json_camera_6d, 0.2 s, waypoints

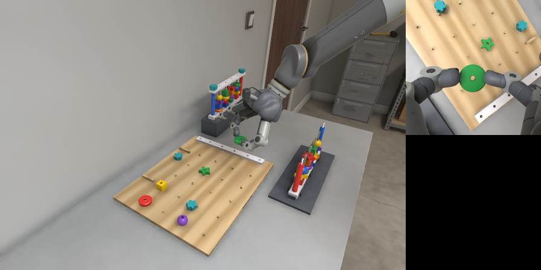R 110 14 805, -54 76 37, -34 -60 73, 31, tips 0 -30 158, 30 101 173, 0 25 160, -30 101 173. Base. Camera 595, 1 -85 -52
{"arm": {"position": [0.110, 0.014, 0.805], "rotation": [-0.774, -0.267, -0.574, -0.335, -0.596, 0.730], "gripper": 0.031, "thumb": [0.000, -0.030, 0.158], "index": [0.030, 0.101, 0.173], "middle": [0.000, 0.025, 0.160], "ring": [-0.030, 0.101, 0.173]}, "base": [0.000, 0.000, 0.000]}

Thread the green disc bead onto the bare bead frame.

{"arm": {"position": [0.162, 0.010, 0.791], "rotation": [-0.744, -0.240, -0.624, -0.412, -0.570, 0.710], "gripper": 0.016, "thumb": [0.000, -0.027, 0.157], "index": [0.030, 0.101, 0.173], "middle": [0.000, 0.020, 0.158], "ring": [-0.030, 0.101, 0.173]}, "base": [0.000, 0.000, 0.000]}
